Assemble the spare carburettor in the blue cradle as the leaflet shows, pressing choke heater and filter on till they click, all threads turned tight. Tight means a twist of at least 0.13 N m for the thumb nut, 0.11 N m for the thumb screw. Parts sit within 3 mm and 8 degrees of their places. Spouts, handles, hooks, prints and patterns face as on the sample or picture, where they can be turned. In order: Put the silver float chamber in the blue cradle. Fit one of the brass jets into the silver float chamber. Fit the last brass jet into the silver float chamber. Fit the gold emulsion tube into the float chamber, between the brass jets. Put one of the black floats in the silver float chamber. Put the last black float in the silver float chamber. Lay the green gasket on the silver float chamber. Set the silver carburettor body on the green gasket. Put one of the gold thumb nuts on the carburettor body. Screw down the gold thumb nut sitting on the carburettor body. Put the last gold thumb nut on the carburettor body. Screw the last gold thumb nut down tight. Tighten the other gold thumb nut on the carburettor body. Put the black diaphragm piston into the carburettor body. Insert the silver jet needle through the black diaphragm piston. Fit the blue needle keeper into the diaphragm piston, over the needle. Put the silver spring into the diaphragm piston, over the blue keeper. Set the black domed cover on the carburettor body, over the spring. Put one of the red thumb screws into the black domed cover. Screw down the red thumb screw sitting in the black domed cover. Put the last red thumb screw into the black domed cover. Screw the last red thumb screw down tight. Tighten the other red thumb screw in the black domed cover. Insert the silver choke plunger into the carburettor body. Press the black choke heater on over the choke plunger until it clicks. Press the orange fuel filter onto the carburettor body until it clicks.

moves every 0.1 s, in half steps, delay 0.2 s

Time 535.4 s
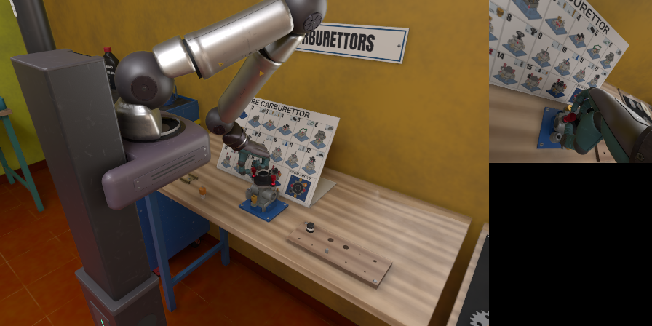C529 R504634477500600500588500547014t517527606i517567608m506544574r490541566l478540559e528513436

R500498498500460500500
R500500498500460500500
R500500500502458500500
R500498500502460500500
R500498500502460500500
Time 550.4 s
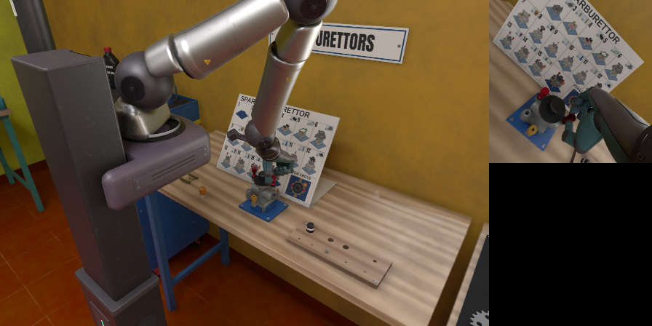C529 R519634465500600500553500585003t517533606i518559608m507543573r490540565l479539559e525504403

R498498498500504500500i505478485m500500497r500500497
R498498498500514500500t502518490i504481488m500500497r500500497l501500498
R498500498500524500500t502514493i503485491m500500497r500500497l500500498
R497500497500530500500t501511494i502487492m500500497r500500497l500500498
R497500497500534500500t502511494m500500497l500500498
R497500497500534500500t503514493i503485491m500500497r500501497l500501498
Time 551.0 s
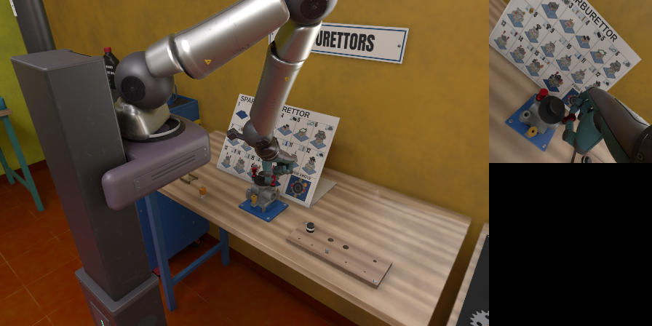C529 R519634465500600500561500580003t517533606i518559608m507543568r490540560l479540554e526505406

R497500497500534500500t504516491i504483489m500500497l500501498
R497500497500534500500t504519489i504481487m500501498
R497500497500534500500t505521487i504479485r499501499l500501499
R497500497498536500500t506523485i505477483m500501499
R497500497498532500500t507524484i505476482r500502499l500501499
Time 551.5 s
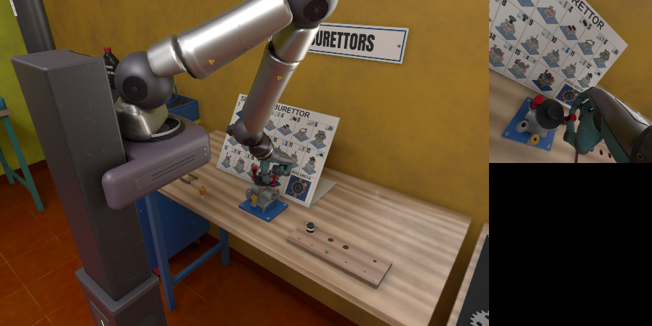C529 R519634465500600501577499564003t515534606i519559608m507544564r490541557l479541552e527506411

R497500497498522500500
Rt508524484
R499500496500504500500
hold
hold
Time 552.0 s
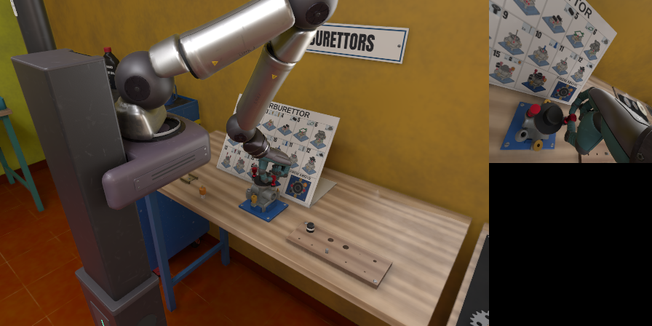C529 R519634465500600500588500547003t514534606i519559608m507545563r490543556l478542551e528508416

R500500498500500500500
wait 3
Rt507520488i503480486
Rt503508496i501491496
Rt500499500i500501500
Rt499497500i499503500
Rt500495500i500505500
Rt501492500i498509499m500499505r500498503l500499501
R498498500t503495500i499506499m500499506r500498506l501498506
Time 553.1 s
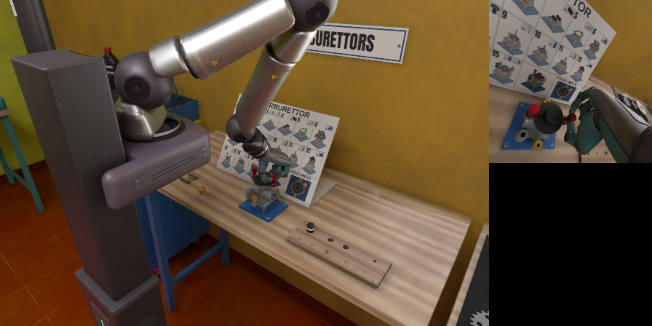C529 R519634465500600501588499547006t514532606i519561609m507545563r490543556l478542551e528508416

Rt503498500m500500507r500498506l500499504
Rt502501500i499500500m500500506r500500503l500499503
Rm500500505r500500502l501498503
Ri500499500r500500502
Rr500499503
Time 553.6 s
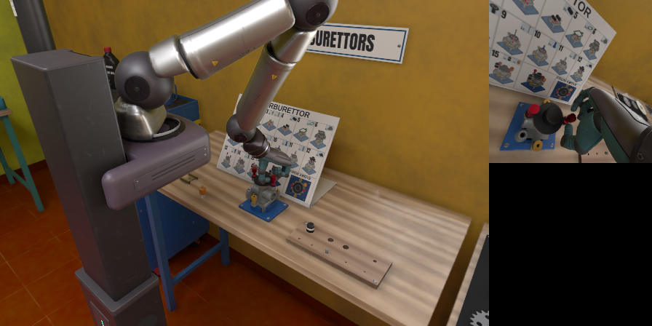C529 R519634465500600500588499547015t516526606i518568608m507544571r490540562l478540555e528508416

Rr500500502l500500501
Rm500500501r500500502
R498498498l500501501
R498490498
R497482497l500501501
R497476497
R497476497
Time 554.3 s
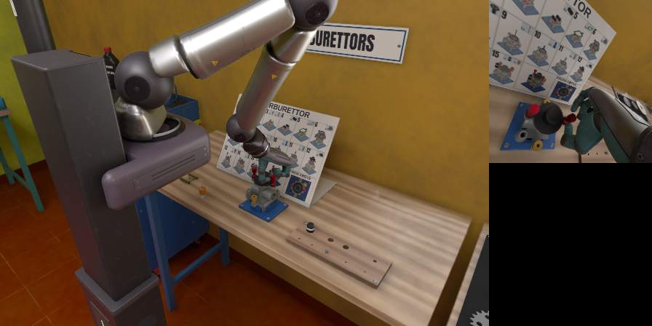C529 R519633465500600501588499547013t517527606i517567608m507544574r491540566l479539559e527506416

R498482498
hold
hold
hold
hold
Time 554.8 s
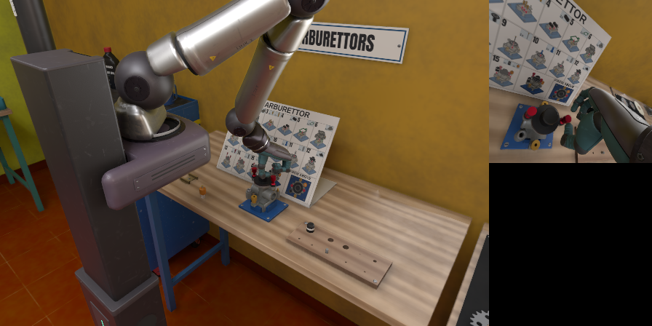C529 R519630465500600501588499547013t517527606i517567608m507544574r491540566l479539560e525502415

Rt501498503i499503505
Rt501489512i497514514
Rt500475517i497528516
Rt498467512i499531509
Rt499474504i501519502
Rt498487500i501510499
Rt499494499
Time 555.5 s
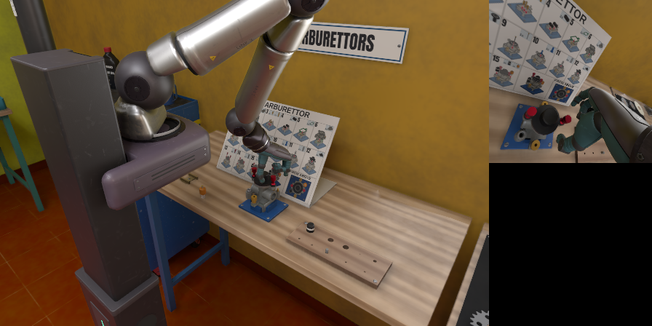C529 R519630465500600501588499547060t516497624i514600625m507544574r491540566l479539560e525502415

hold
hold
R502494491500504500500t500508501i500496501
R508492482500508500500t500517502i500489502
R518494468500514500500t500516501i500486501
R527500455500516500500t500512500i500487500
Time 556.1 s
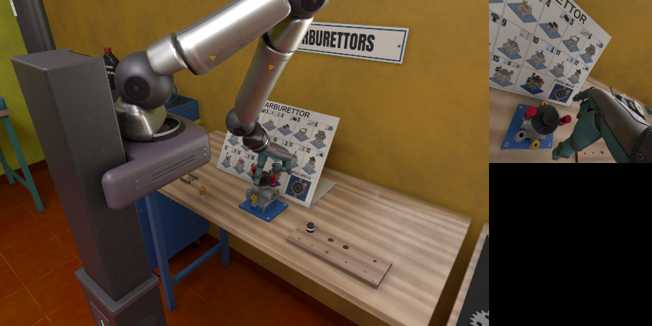C529 R519629464500600500588499547069t515490623i515604624m507544574r491540566l479539560e525502415

R535508443500520500500t500511500i500489500e496502454
R541512434500524500500t500513500i500488500e496506446
R544518427500526500500t500513500i500487500
R543520425500528500500t500510500i500488500
R543522425500528500500t500509500i500488500
